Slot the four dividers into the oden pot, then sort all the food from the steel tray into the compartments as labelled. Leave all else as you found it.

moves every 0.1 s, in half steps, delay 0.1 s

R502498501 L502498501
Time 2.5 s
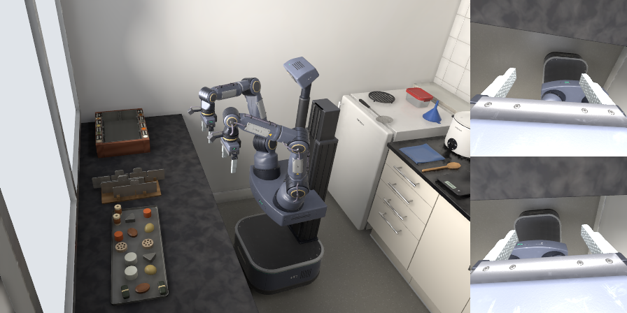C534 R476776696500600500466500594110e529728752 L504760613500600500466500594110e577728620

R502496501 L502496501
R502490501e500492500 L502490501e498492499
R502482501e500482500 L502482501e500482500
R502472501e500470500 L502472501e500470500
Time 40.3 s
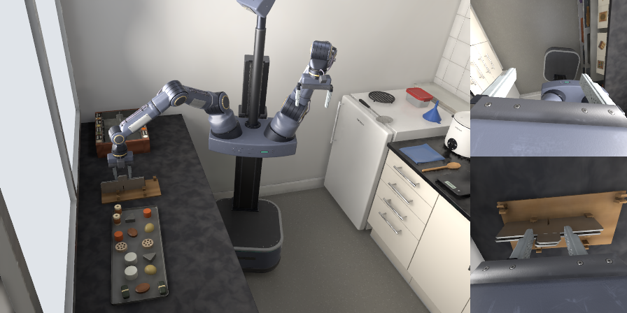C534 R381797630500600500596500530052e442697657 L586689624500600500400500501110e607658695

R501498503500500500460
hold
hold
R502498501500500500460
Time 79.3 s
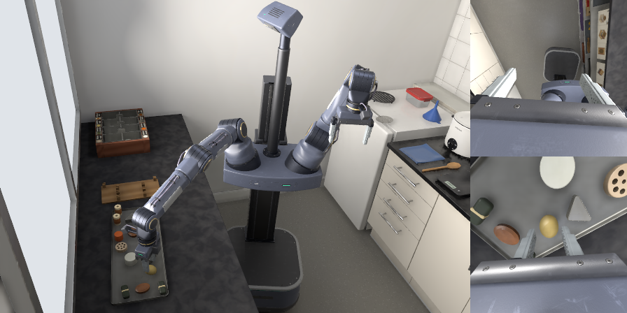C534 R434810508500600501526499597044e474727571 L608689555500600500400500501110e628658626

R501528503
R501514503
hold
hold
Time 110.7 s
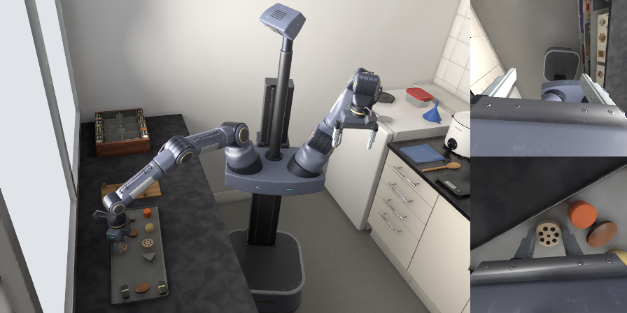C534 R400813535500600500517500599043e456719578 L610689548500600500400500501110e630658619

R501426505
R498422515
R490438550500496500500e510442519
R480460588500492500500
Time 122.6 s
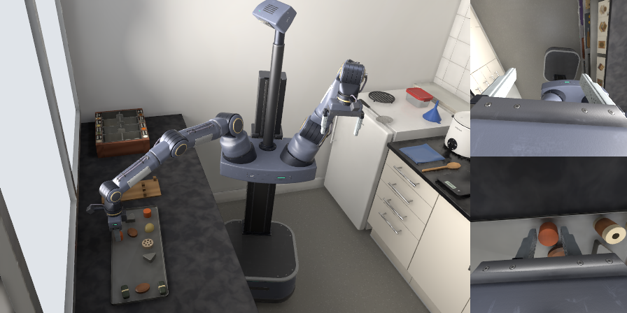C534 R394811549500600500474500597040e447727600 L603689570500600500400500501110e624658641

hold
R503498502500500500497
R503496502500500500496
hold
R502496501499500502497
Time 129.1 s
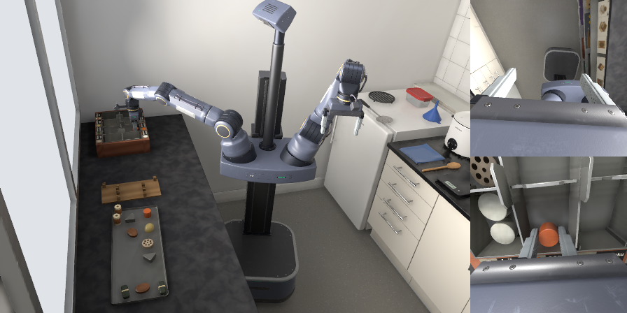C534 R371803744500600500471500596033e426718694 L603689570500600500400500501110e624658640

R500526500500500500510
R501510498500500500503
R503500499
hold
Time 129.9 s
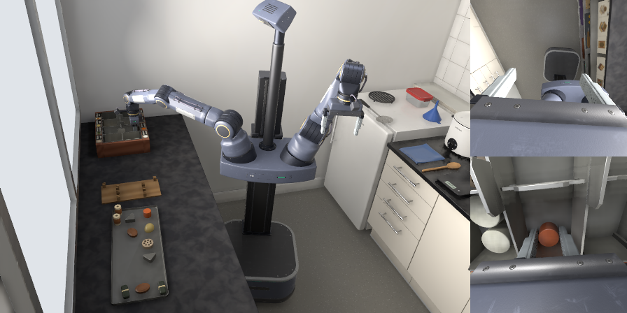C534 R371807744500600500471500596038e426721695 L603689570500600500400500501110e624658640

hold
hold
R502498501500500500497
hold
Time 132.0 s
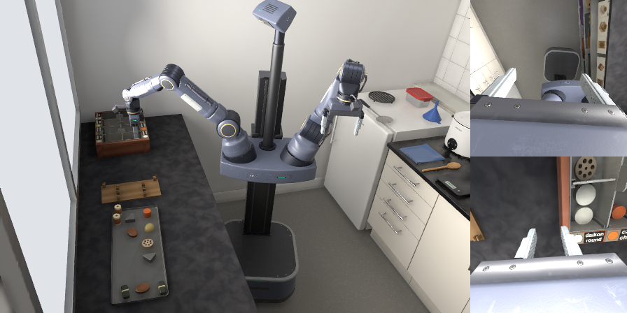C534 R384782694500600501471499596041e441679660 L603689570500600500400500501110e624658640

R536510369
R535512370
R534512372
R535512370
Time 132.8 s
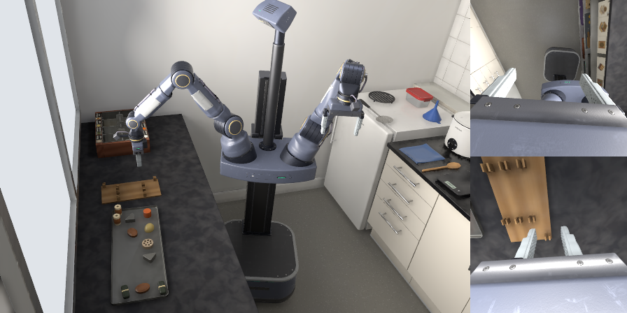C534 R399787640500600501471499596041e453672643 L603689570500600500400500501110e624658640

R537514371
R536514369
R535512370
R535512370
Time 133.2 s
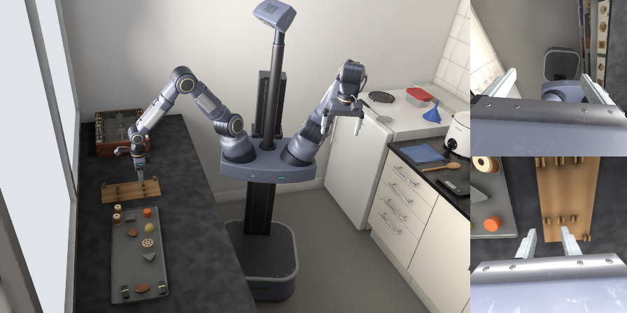C534 R406790613500600500470500596041e455674632 L603689570500600500400500501110e624658640

R536512369
R536512369500500500500
R534512368
R534512372
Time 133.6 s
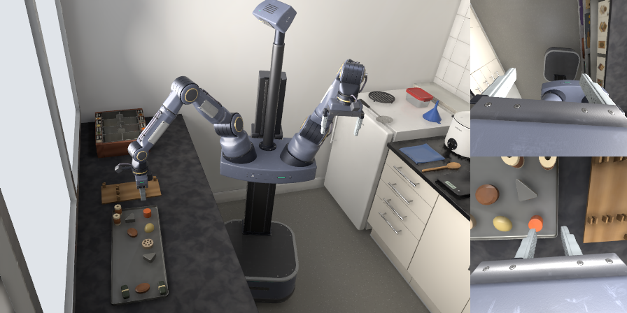C534 R414793586500600501470500596041e459681618 L603689570500600500400500501110e624658640

R535514370
R536514369
R535512370
R536512369
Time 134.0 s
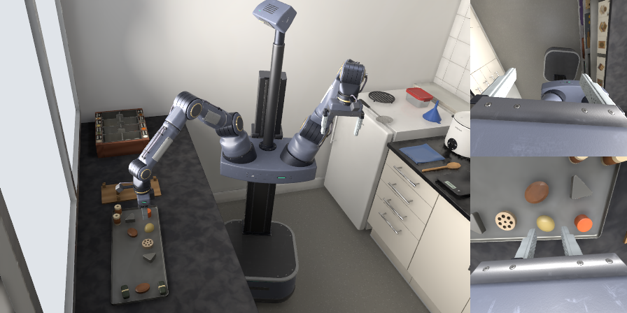C534 R421796558500600501471500596041e463692603 L603689570500600500400500501110e624658641

R535512370
R532512375
R529510385
R522508413
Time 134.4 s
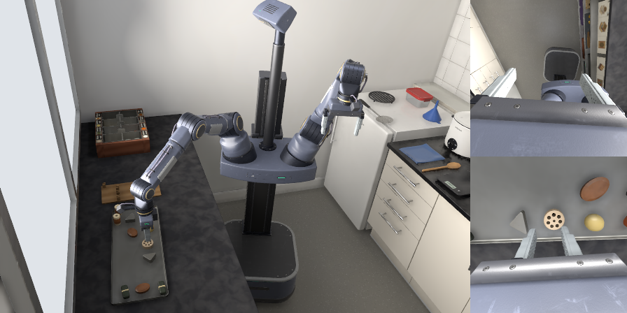C534 R428799532500600501471499596041e467711591 L603689570500600500400500501110e624658641

R514504443
R507500472
hold
hold
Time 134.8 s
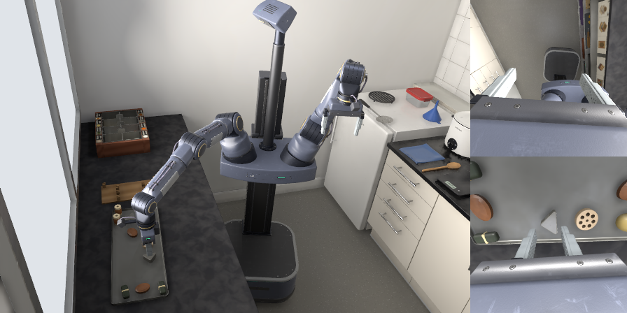C534 R431800521500600500470500596041e467721588 L603689570500600500400500501110e624658641

hold
hold
hold
R500498504
hold
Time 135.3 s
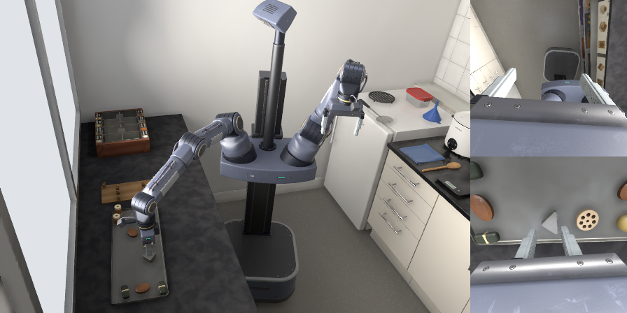C534 R431800522500600500470500596041e467721588 L603689570500600500400500501110e624658641

hold
hold
R503512502
R503530502
R503548502500502500500
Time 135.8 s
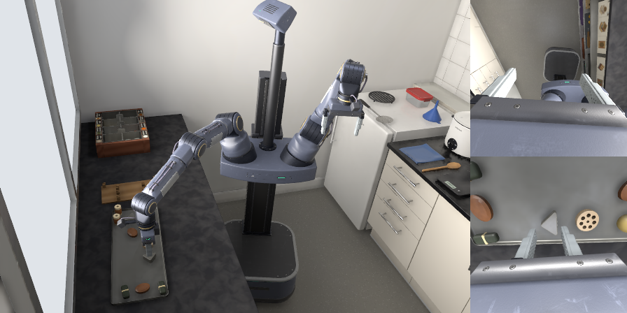C534 R431804522500600500470500596041e467722588 L604689570500600500400500501110e624658641

R502552504
R502548504
R503530502
R502514501
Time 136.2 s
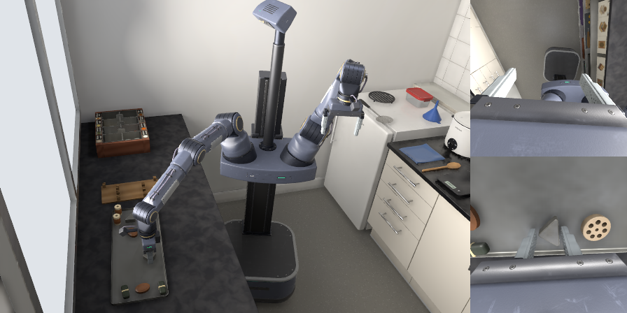C534 R431813522500600500471500596041e467728587 L603689570500600500400500501110e624658641

hold
hold
R501498503500500500497
hold
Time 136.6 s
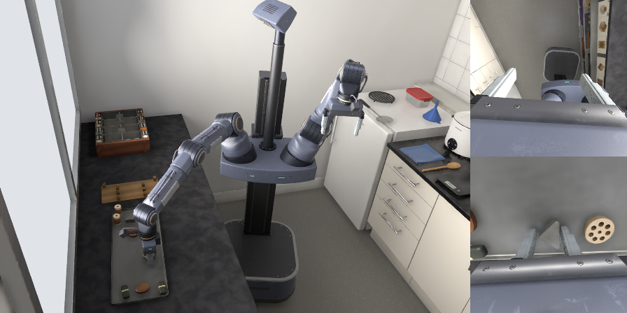C534 R431814522500600500471500596041e467729587 L603689570500600500400500501110e624658641

hold
hold
hold
hold
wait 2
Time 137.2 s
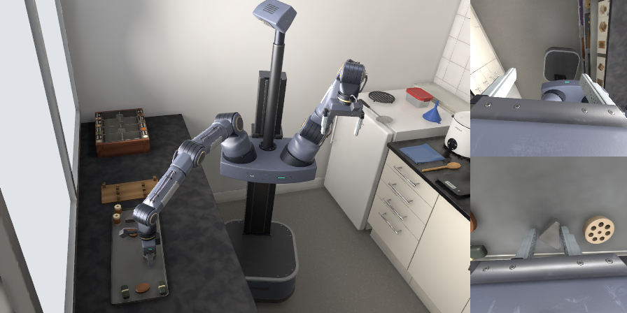C534 R431814522500600500471500596038e467729587 L603689570500600500400500501110e624658641

R502496504499500502497
hold
R502496501500500500497
hold
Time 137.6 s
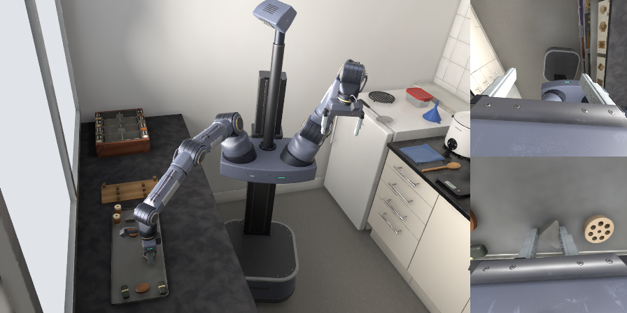C534 R431813522500600500471500596034e467728587 L604689570500600500400500501110e624658641

hold
hold
R501478503
R502454504
R501428505
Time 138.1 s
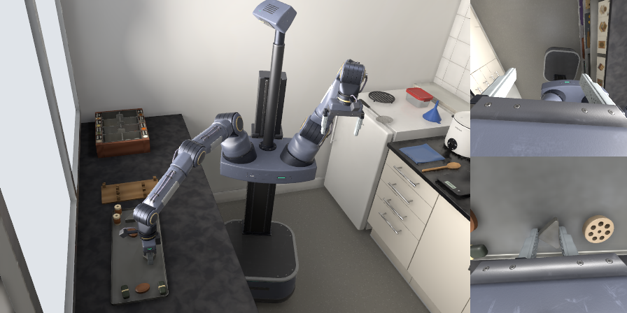C534 R431811522500600500471500596034e467726587 L603689570500600500400500501110e624658641

R498424515
R489440544
R479460580
R473476611e497396546
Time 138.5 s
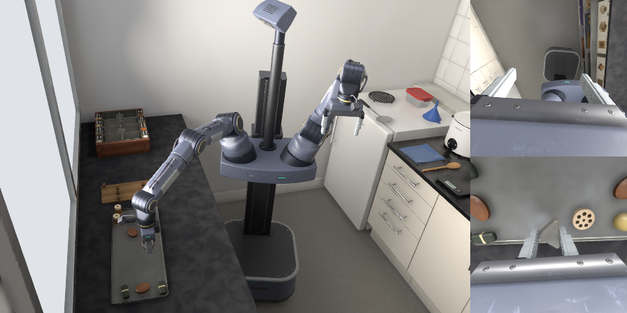C534 R430798527500600500471500596034e467709592 L604689570500600500400500501110e624658641

R468482629
R467486638
R467486638
R466486640
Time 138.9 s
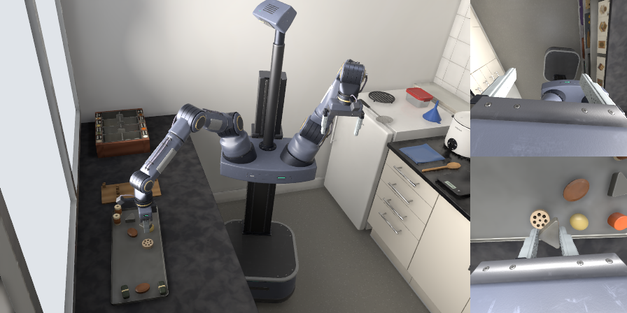C534 R423795553500600500471500596034e464690605 L603689570500600500400500501110e624658641

R466486640
R466486640
R465484637
R466486635
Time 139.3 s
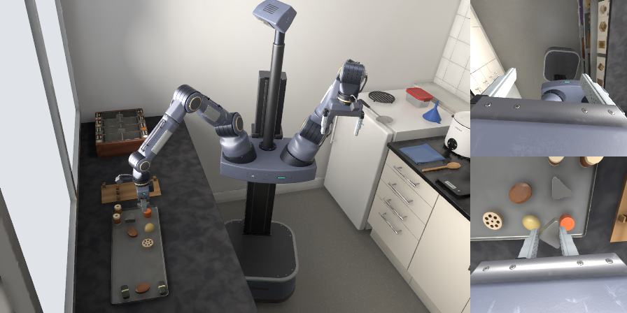C534 R415792581500600500471500596034e459679620 L603689570500600500400500501110e624658640

R467486633
R466486637
R466484632
R466484635
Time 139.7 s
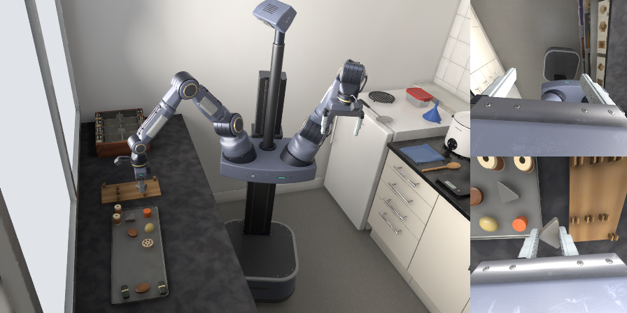C534 R407790609500600500471500596034e455673634 L603689570500600500400500501110e624658640

R466486637
R465486637
R465486637
R466486635
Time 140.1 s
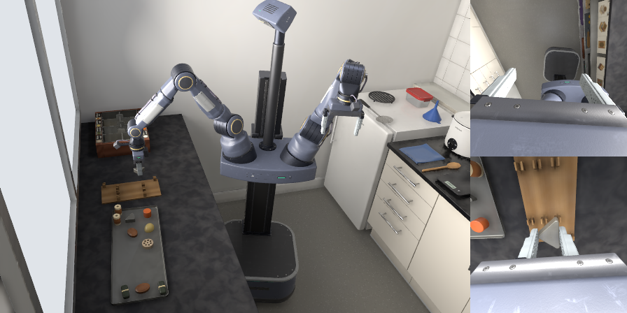C534 R399787637500600500471500596034e452671645 L603689570500600500400500501110e624658640

R466484637
R465484637
R465486637
R467488638
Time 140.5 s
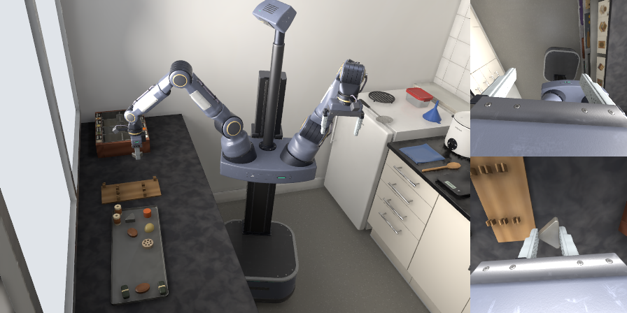C534 R392784664500600500471500596034e447674653 L603689570500600500400500501110e624658640

R466488635
R465490637
R467492633
R466496635
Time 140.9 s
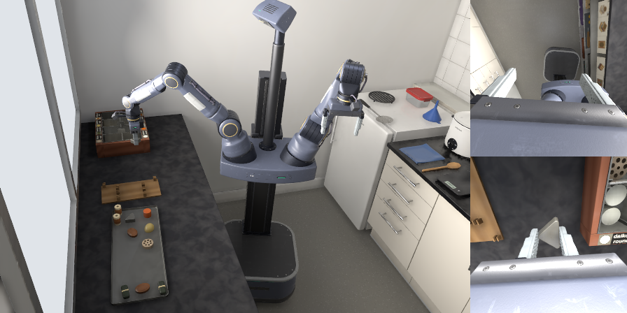C534 R384782692500600500471500596034e439681662 L603689570500600500400500501110e624658640

R465498637
R466498637
R468498632
R469498630
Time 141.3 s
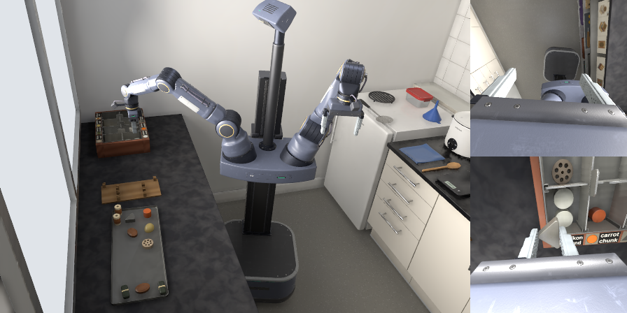C534 R376782720500600500471500596034e431694677 L603689570500600500400500501110e624658640

R470498621
R476498595
R485498563
R491496527
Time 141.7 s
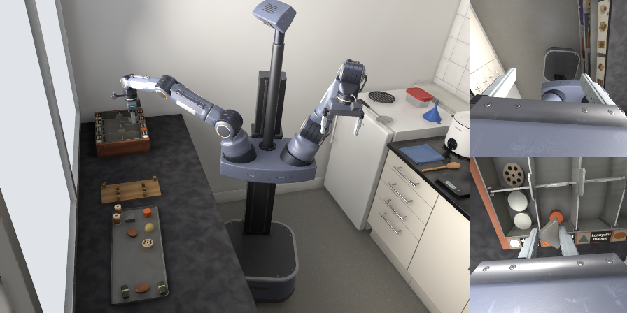C534 R370782742500600500471500596034e428709693 L603689570500600500400500501110e624658640

R497496510502498501500
R500498500
hold
hold
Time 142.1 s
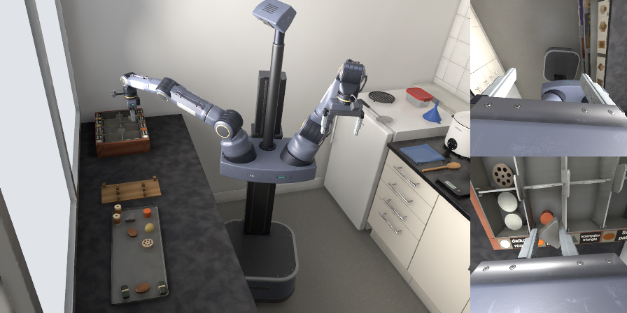C534 R369782744500600500470500596034e428711694 L603689570500600500400500501110e624658640

hold
hold
R504498498
hold
hold
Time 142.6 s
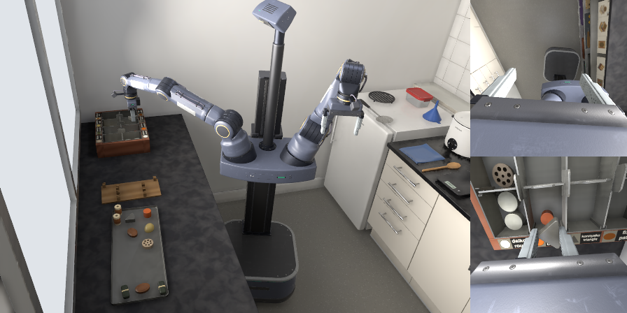C534 R370782744500600500470500596034e428710694 L603689570500600500400500501110e624658640

hold
B496499500
B484495500
B469490500
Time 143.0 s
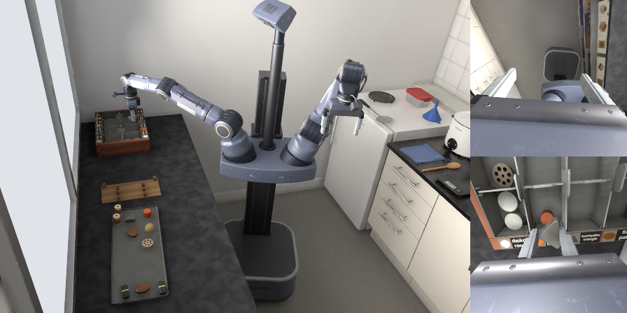C534 R369782746500600501470499596034e428710696 L603690571500600500400500501110e623658643

B458486500
B457486500
B465489501
B481494501
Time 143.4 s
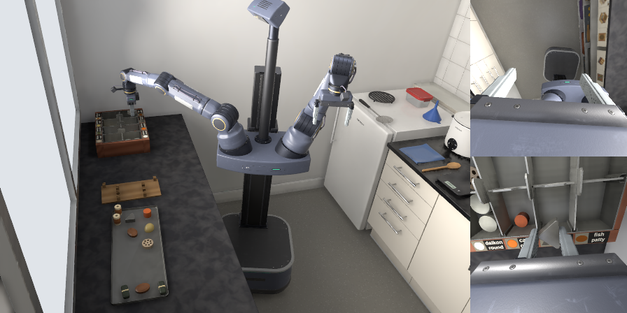C534 R364783764500600500470500596034e422710713 L597689590500600500400500501110e618658659

hold
hold
hold
hold
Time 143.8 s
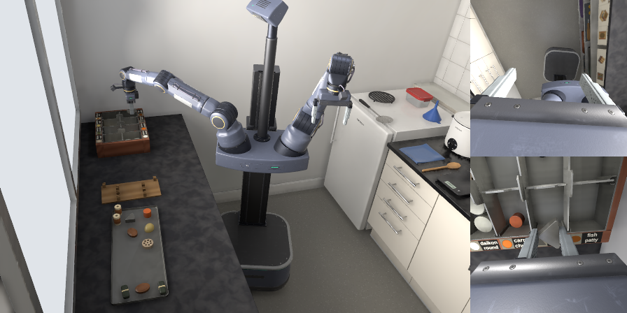C534 R363782763500600501470499595034e422710713 L598690590500600500400500501110e618658660

hold
hold
hold
R502514501
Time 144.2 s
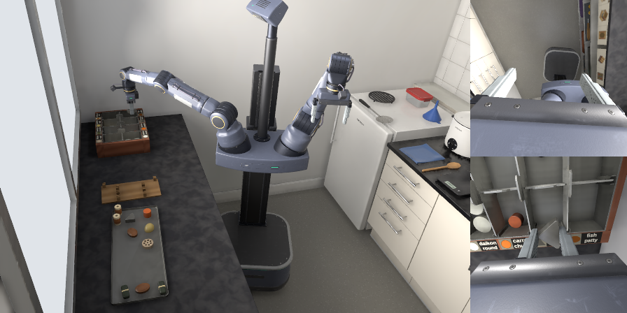C534 R363782764500600500470500595034e422710714 L597689590500600500400500501110e618658661

R502534504
R502556504
R502564501
R504566500
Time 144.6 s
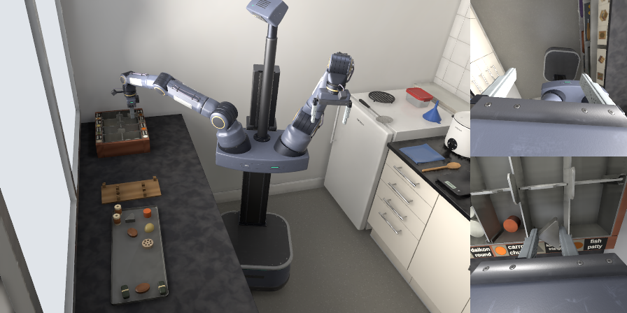C534 R363793765500600500470500595034e421715715 L597689590500600500400500501110e618658661

R506560501
R508558502
R506552501
R504542500
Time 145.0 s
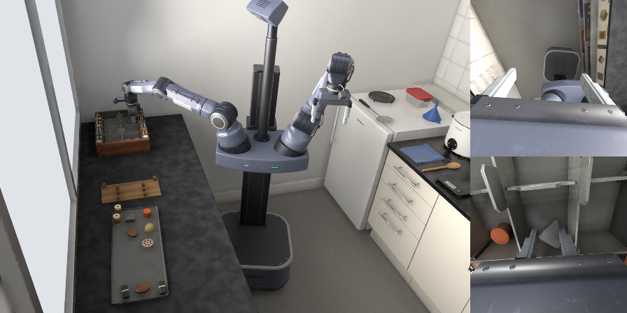C534 R364805765500600500470500596034e420721716 L597689590500600500400500501110e618658661

R503530499500500500503
R500512500
R502502501
hold
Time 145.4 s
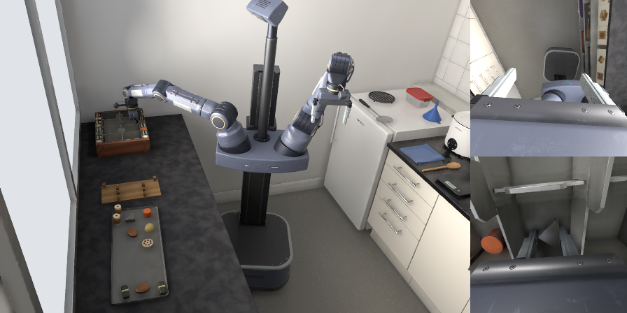C534 R364809765500600500470500595037e419723716 L597689590500600500400500501110e618658661

hold
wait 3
R503478499
R501454498
R500420500
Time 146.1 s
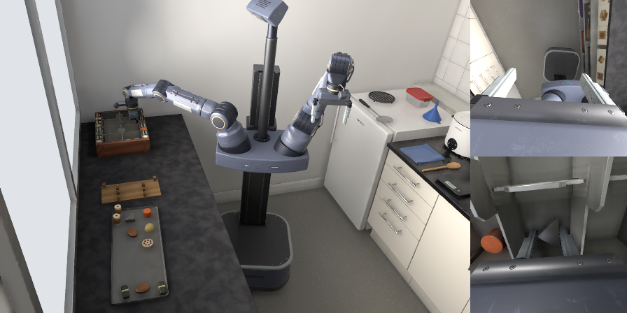C534 R365807765500600500470500596037e420720715 L597689590500600500400500501110e618658661

R503398499
R503396495500502500500
R506416481500504500507
R512442447500508500500
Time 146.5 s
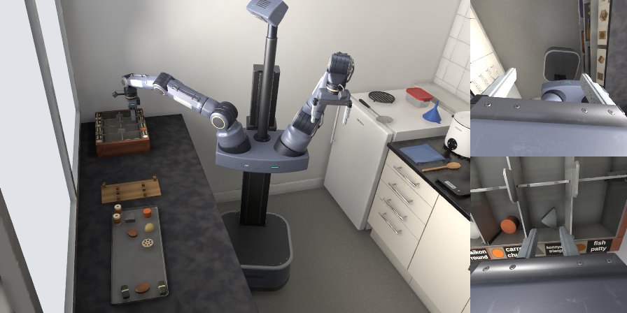C534 R365788764500600500471500596037e422709713 L597689590500600500400500501110e618658661

R518464409500514500500
R524484382500518500500
R527492368500520500500
R529498369500522500500e524438410
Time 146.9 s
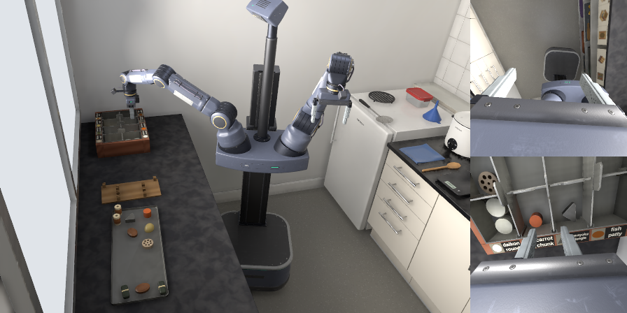C534 R368781745499600501481499598044e425692695 L597689590500600500400500501110e618658661

R528500366498522499500
R528500366498522499500
R529498365498522499500
R528500366500522500500
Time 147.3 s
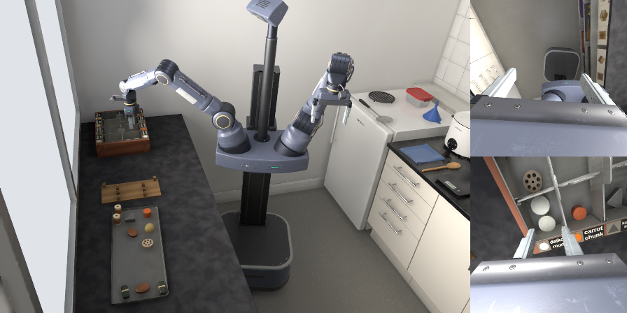C534 R374782717500600500497500600044e433681680 L597689590500600500400500501110e618658661

R526502370500520500500
R527506365500520500500
R528508366498522499500
R528512371498522499500
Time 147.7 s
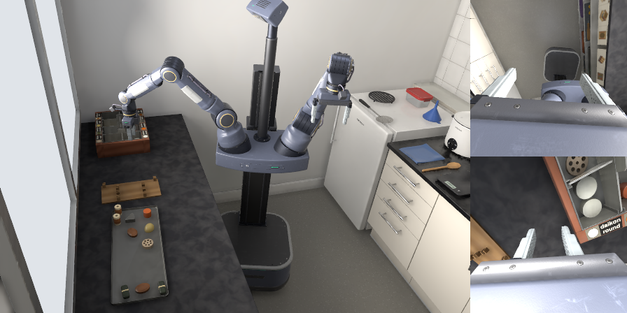C534 R380783689499600501512499599044e440675669 L597689590500600500400500501110e618658661

R526514370500522500500
R527516368500522500500
R527516368500522500500
R528518371498522499500
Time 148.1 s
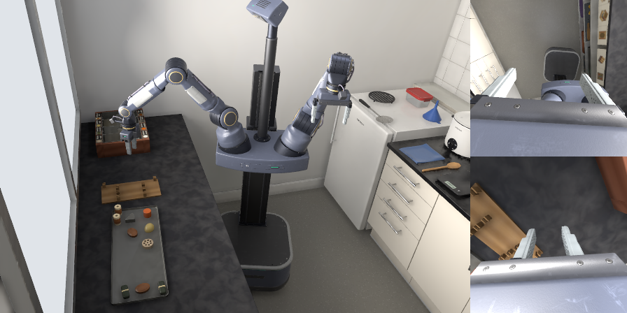C534 R386786662500600501527499596044e444675659 L597689590500600500400500501110e618658661

R527518368498522499500
R525518372499522502500
R526516370499522502500
R528516371500520500500
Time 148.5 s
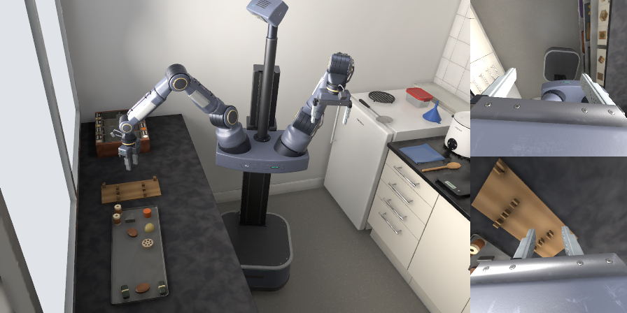C534 R391790635500600501542499591044e448679646 L597689590500600500400500501110e618658661

R526518370498520499500
R526518370497522501500
R527518368497522501500
R526516370500522500500
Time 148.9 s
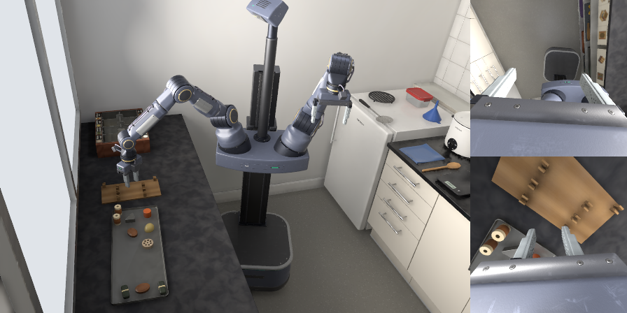C534 R397794607500600500555500583044e452686632 L597689590500600500400500501110e618658661

R527518368500522500500
R527518368499522502500
R527516368497520501500
R525516376497520501500
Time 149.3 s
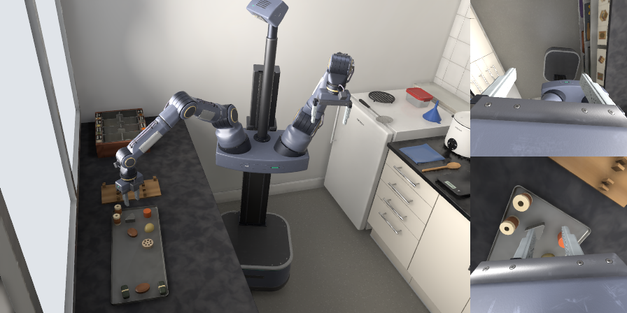C534 R403798580500600501567499574044e456700618 L597689590500600500400500501110e618658661

R522514390500518500500
R518510416500514500500
R511506444497510501500
R506502473
